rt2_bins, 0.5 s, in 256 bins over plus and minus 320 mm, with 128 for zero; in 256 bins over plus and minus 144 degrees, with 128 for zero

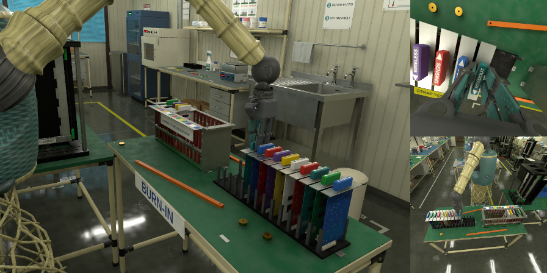R 716 -490 199, 0 0 -100, 17 99 0, 21. Base. Camera -84 -1080 538, 65 69 -32, 73 -68 4

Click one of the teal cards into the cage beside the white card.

0 128 128 127 128 128 128 255 128 128 128
